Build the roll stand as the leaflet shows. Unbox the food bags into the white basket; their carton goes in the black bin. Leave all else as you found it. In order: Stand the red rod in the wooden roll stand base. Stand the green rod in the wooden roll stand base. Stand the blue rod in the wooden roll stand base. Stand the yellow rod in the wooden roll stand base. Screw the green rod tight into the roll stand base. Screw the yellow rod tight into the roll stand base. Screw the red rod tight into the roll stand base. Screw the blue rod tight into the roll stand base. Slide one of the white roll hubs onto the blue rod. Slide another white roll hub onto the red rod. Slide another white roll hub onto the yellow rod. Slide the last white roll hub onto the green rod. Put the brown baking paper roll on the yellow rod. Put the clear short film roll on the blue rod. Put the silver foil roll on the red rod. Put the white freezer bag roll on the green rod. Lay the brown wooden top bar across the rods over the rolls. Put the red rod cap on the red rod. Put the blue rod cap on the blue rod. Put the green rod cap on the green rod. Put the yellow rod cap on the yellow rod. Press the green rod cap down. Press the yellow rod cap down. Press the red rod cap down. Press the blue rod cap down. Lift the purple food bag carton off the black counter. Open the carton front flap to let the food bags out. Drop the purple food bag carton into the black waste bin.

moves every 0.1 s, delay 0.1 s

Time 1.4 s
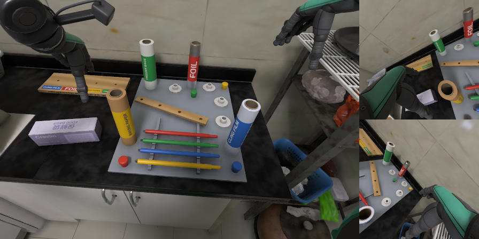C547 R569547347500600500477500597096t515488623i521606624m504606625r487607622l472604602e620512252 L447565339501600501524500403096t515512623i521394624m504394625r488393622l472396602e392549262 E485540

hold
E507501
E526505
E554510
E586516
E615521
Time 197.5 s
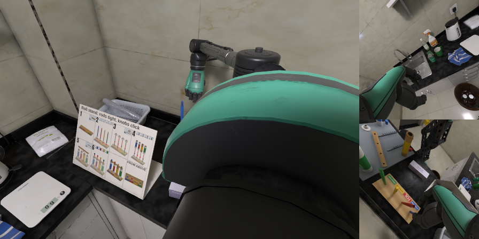C538 R523608418510594533477535409011t515528624i515566625m506543574r490540566l478539560e543544347 L377564207500600500594500466031t515476625i524431626m506431626r490459566l479461559e427537120 E437538

R500504500
hold
hold
hold
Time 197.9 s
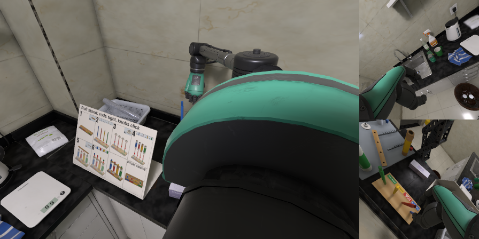C538 R523609418510594533477535409011t515528624i515566625m506543574r490540566l478539560e543544347 L377564207500600500594500466031t515476625i524431626m506431626r490459566l479461559e427537120 E437538

hold
hold
R501499499
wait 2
R500500500
hold
R500500500500499500500
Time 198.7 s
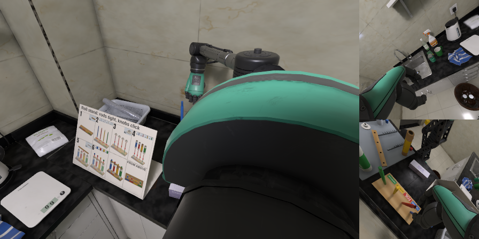C538 R523609418510594534477535409011t515528624i515566625m506543574r490540566l478539560e544544347 L377564207500600500594500466031t515476625i524431626m506431626r490459566l479461559e427538120 E437538

R500502498500495500500
R500505496500490500500
R501509497500486500500
R501512499499485500500
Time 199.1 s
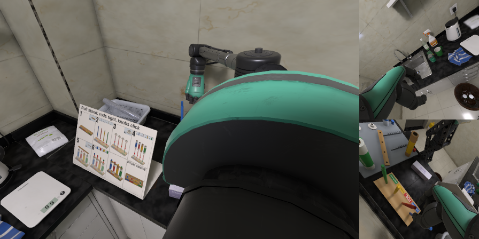C538 R523611417506594535488535407011t515528624i515566625m506543574r490540566l478539560e545544347 L377564207500600500594500466031t515476625i524431626m506431626r490459566l479461559e427538120 E437538

R500518500499486500500
R500521500500487500500
R501520500500492500500
R500515499
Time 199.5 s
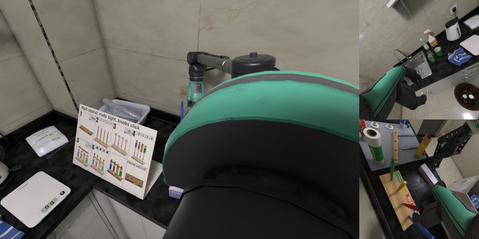C538 R523620417499594534505534406011t515528624i515566625m506543574r490540566l478539560e543547347 L377564207500600500594500466031t515476625i524431626m506431626r490459566l479461559e427537120 E437538

R500509499
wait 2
R500499500
Rt500502500i500498500
R501498501t500504500i500496500
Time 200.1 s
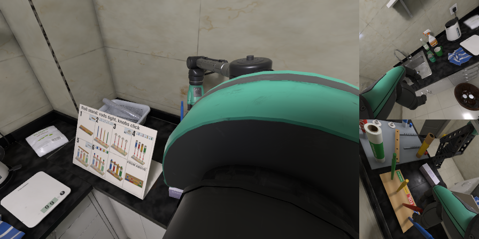C538 R523621417499594534505534406011t515528624i515565625m506543574r490540566l478539560e542548347 L377564207500600500594500466031t515476625i524431626m506431626r490459566l479461559e427538120 E437538

R501497501
R500497500500501500500t500503500i500496500
R500499500500502500500t500503500i500496500
R500500500500504500500t500503500i501496500
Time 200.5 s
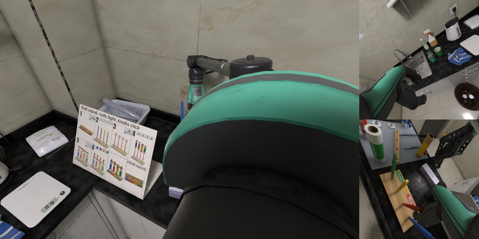C538 R524620417500594534503534406004t515533624i515561626m506543574r490540566l478539560e542548347 L377564207500600500594500466031t515476625i524431626m506431626r490459566l479461559e427538120 E437538

R499500500500508500500t500503500i501500500
R499500500501518500500t500502499i500497499
R498500500501530500500t501506498i501492497m500500498r500500498l501501498
R498500501500543500500t501510497i501488496m500500497r500500497
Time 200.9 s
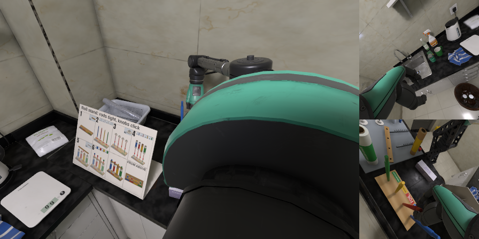C538 R524620417509594534480535408003t514534624i516560625m506543574r490541565l479539559e542548347 L377564207500600500594500466031t515476625i524431626m506431626r490459566l479461559e427538120 E437538

R497500502500553501500t502510497m500500497r500500497l501500497
R497500502500558500500m500500497r500500497l501500498
R498500503500560500500t503510497i502491497m500500497r500500497l500500498
R499500504501560500500m500500497r500500497l500500498
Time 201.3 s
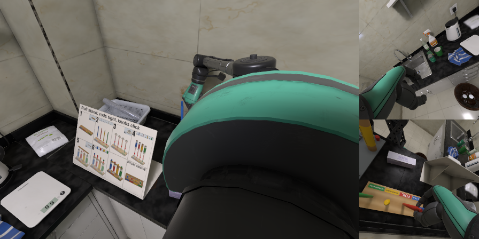C538 R523621417530594518421535450002t514534624i516558625m506544570r490540561l479540556e545546347 L377564207500600500594500466031t515476625i524431626m506431626r490459566l479461559e427538120 E437538

R500500504501560500500i501491497m500500497r500500497l500500498
R500500503501559501500
R501500503500560501500m500500497r500501497l500501498
R502500503500560500500e513477493
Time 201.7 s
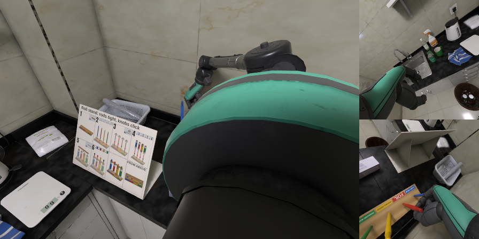C538 R523620418532594487414535536002t514534624i516559625m506544566r490541558l479540553e551537344 L377564207500600500594500466031t515476625i524431626m506431626r490459566l479461559e427538120 E437538

R503500502500560500500t504510497m500500497l500501498
R503500501501558500500
R503500501501557499500m500501498r500501499l500501499
R503500500500557499500
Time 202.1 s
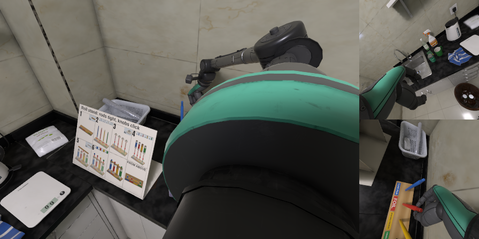C538 R524620418516594469459534584002t514534624i516559625m506544564r490541556l478541552e554529342 L377564207500600500594500466031t515476625i524431626m506431626r490459566l479461559e427538120 E437538

R503500499500557499500
R503500499500558499500
R503500498500559499500r499501500
R503500497500559499500
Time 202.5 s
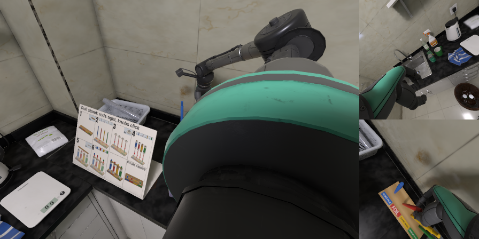C538 R524620418488594468534534588002t514534624i516559625m507545563r490542556l478542551e553526343 L377564207500600500594500466031t515476625i524431626m506431626r490459566l479461559e427538120 E437538

R502500497501559499500
R501500497500560499500
R501500496500560500500
R500500496500560500500
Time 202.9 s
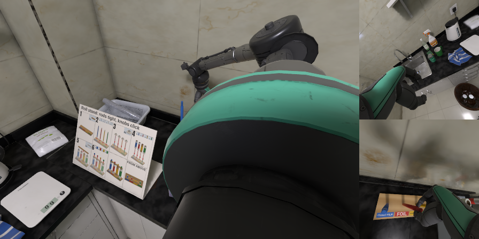C538 R524620418467594492591534524002t514535623i516559625m507545563r490543556l478542551e551530344 L377564207500600500594500466031t515476625i524431626m506431626r490459566l479461559e427538120 E437538

R499500496500559500500
R499500496500559500500
R498500497500558500500
R498500498499541500500
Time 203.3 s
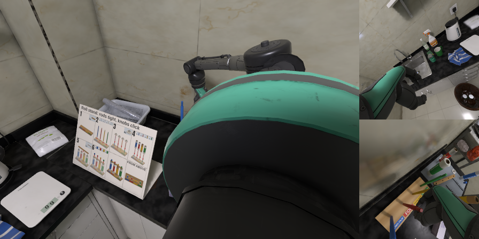C538 R524621417470594517584534457002t514535623i516559625m507545563r490543556l478542551e549542346 L377564207500600500594500466031t515476625i524431626m506431626r490459566l479461559e427538120 E437538

R498500499499518500500
R499500500500504500500t505509498
hold
hold
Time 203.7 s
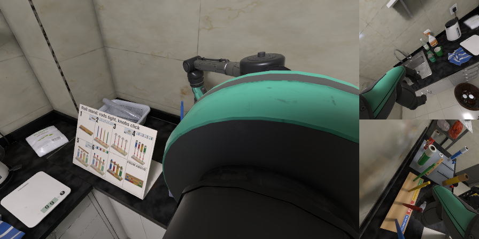C538 R524621417474594521575534443002t516535624i516559625m507545563r490543556l478542551e548545346 L377564207500600500594500466031t515476625i524431626m506431626r490459566l479461559e427538120 E437538

R500500501500497500500t502508498i501492498
R500500501500495500500t500503499i500496499
R500500501500489500500t499500500i500500499
R500501502500480500500t500498500i500501500
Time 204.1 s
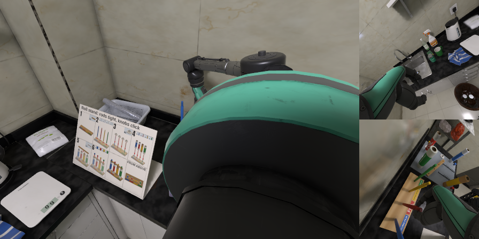C538 R524621417472594519579534449003t516534624i515561625m507545563r490543556l478542551e548544346 L377564207500600500594500466031t515476625i524431626m506431626r490459566l479461559e427538120 E437538

R501500503500463500500t500498500i500501500
R501500504499449500500t500497500i500501500
R500500503499441500500t500497500i500502500
R499500503499439500500
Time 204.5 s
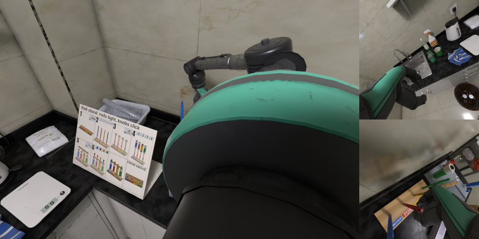C538 R524621418467594497594534507008t516531624i515563625m507545563r490543556l478542551e550535345 L377564207500600500594500466031t515476625i524431626m506431626r490459566l479461559e427538120 E437538

R499499503500439500500
R499499503500439500500t500499500m500500502r500499502l500499501
R498499502500439500500t500499500m500497504r500499504l500500503
R497500502500439500500t500498500i500501500m500500505l500499504
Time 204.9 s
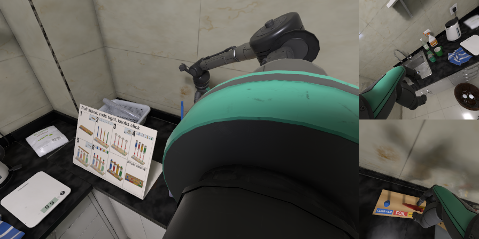C538 R524620418481594472555534576009t516530624i515565626m507544565r490542558l478541553e552526343 L377564207500600500594500466031t515476625i524431626m506431626r490459566l479461559e427538120 E437538

R497500501500440500500m500500504r500499506
R497500501500441500500m500500503l501497504
R497500500500441500500m500501504r500499505l501498503
R496500499500441500500r500500502l501499503
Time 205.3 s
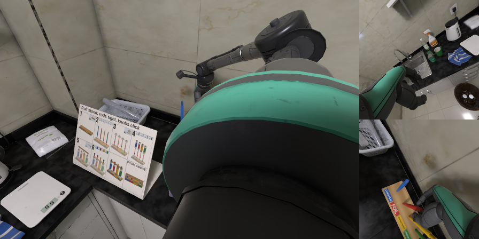C538 R524621418512594468471535589011t515528624i515566626m507544571r490540565l478538558e554528343 L377564207500600500594500466031t515476625i524431626m506431626r490459566l479461559e427537120 E437538

R497500498500441500500m500501503r500500502
R497500498500441500500r500500501
R498500497500440500500
R498500497500439501500m500499501
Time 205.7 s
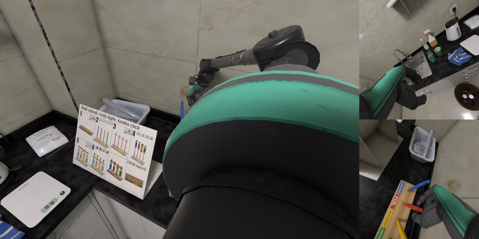C538 R523621418533594487414535538011t516528624i515566626m507544573r490540566l479539559e553534344 L377564207500600500594500466031t515476625i524431626m506431626r490459566l479461559e427537120 E437538

R499500497500438500500
R500500496500438500500m500499501
R501500496500438500500
R502500496500439500500
